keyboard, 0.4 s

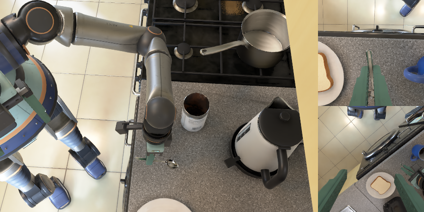R -236 490 183, 0 100 0, 75 0 66, 80. L -32 833 236, -14 98 -16, -6 16 99, 7. Camera 944, -1 90 43, 100 1 0

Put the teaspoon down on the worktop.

L> d32 f20 s4 i5 e11 l17 x1
